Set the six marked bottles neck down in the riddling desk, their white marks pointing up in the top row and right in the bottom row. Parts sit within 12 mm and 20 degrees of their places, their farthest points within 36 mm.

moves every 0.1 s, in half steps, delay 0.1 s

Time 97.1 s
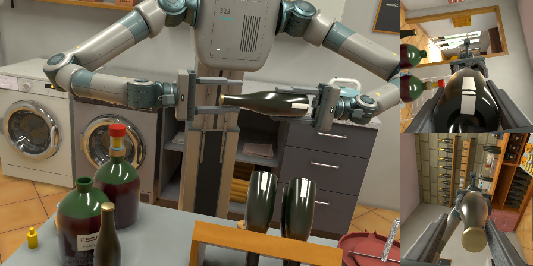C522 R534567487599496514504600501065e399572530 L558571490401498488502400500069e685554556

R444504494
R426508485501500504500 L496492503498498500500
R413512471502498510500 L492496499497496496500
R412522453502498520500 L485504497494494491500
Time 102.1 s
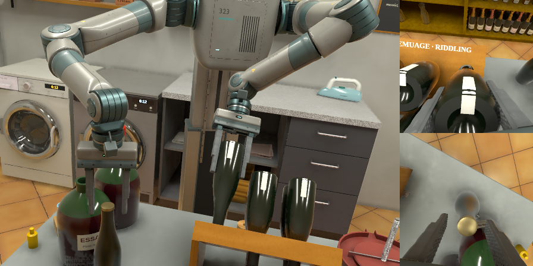C522 R456632433500600500401500486065e410546504 L528617461487576437401485502069e601509494

R501532506 L493544465494502501500e514574501
R501524504 L495532471e517570503
R501524504 L496524476494500501500
R503520506 L499516486
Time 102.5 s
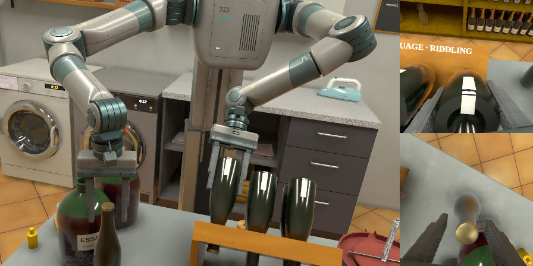C522 R455638433500600500401500486065e411547504 L526626454486575436401485503069e603522494

R503512504 L498502490
R501506504
L501492504
hold
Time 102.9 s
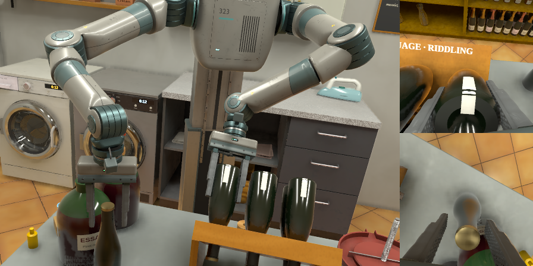C522 R455641433500600500401500486065e411550504 L526629452487575435401485503069e603527494

hold
hold
L503496504500500500500
hold
hold
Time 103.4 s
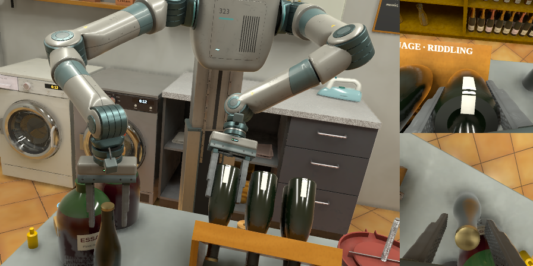C522 R456641433500600500401500486065e412550504 L526629452486575435401485503069e603527494

hold
L503498504
hold
hold
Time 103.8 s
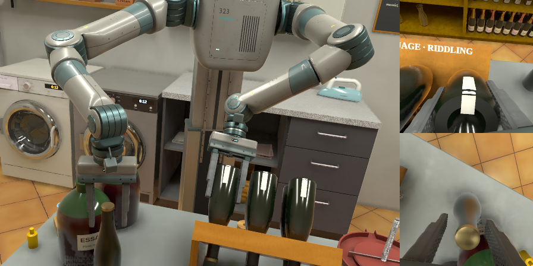C522 R455641433500600500401500486065e412550504 L526629452486575435401485503069e603528494

R502498502
R502498502500500502460 L502496502500500500516
R502498502500500502460
R503496504500500500460 L503498504
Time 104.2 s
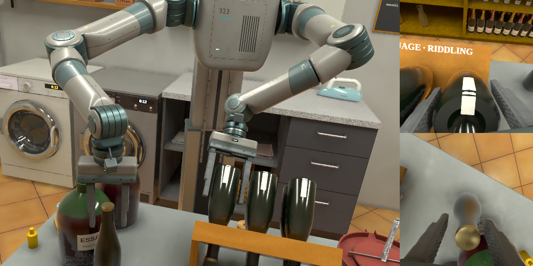C522 R456641433500600500401500486046e412550503 L526629452486574435401484503085e603528494

R503496504500500500467
hold
R503490504 L502492510
R503480504 L505478517498500500500
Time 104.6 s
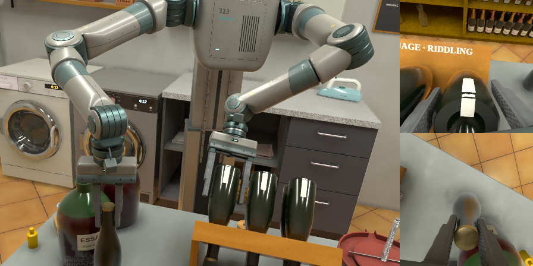C522 R455641433500600500401500486034e412550503 L526629452486575435401485503085e603528494

R503458504 L507462529
R502428502 L510450541
R504392499 L513436557
R504354501 L517422572
